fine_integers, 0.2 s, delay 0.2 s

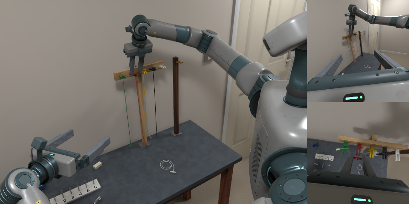R 653 -497 559, 26 -26 -93, -71 -71 0, 34. L 638 45 548, -12 -98 -16, -99 12 1, 128. Camera 257 592 1003, 24 -85 -48, -97 -25 -5
65310,-49732,55926,27252,-11314,5237,3376,63799,4485,54770,12369,-13855,10404,12800

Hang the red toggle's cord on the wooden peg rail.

67431,-51886,55390,27230,-11304,5315,41,63741,4488,54796,12359,-13856,10418,12800
